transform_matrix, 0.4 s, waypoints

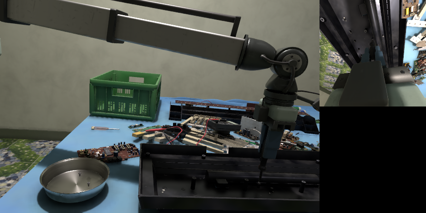R 1068 -336 107, -1 0 -100, 8 100 0, 18. Camera 746 -846 342, 9 96 -26, 99 -7 8
matrix: -0.997 0.076 -0.005 1.068 0.076 0.997 0.003 -0.336 0.005 0.002 -1.000 0.107; gripper: 0.018

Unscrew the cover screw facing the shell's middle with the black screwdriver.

matrix: -0.771 -0.637 -0.006 1.067 -0.637 0.771 -0.003 -0.334 0.006 0.001 -1.000 0.102; gripper: 0.010
